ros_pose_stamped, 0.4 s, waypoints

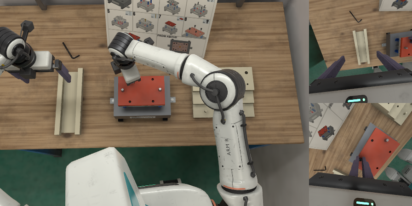R 519 0 159, 0 0 -100, -96 -29 0, 12. L 521 269 237, 0 0 -100, -10 -100 0, 128. Base. Camera 178 -46 1104, 25 -3 -97, -12 -99 1
right_pose: {position: {x: 0.5189, y: 0.0005, z: 0.1586}, orientation: {x: -0.802, y: 0.597, z: 0.002, w: 0.001}}
right_gripper: {position: 0.0122}
left_pose: {position: {x: 0.5213, y: 0.2687, z: 0.2374}, orientation: {x: -0.999, y: 0.048, z: -0.001, w: 0.000}}
left_gripper: {position: 0.1278}
base: {forward: 0.0000, left: 0.0000, turn_left: 0.000}

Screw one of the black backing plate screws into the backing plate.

right_pose: {position: {x: 0.5194, y: 0.0005, z: 0.1592}, orientation: {x: -0.593, y: 0.805, z: 0.001, w: -0.001}}
right_gripper: {position: 0.0272}
left_pose: {position: {x: 0.5207, y: 0.2689, z: 0.2373}, orientation: {x: -0.999, y: 0.048, z: -0.001, w: 0.000}}
base: {forward: -0.0002, left: 0.0002, turn_left: 0.000}
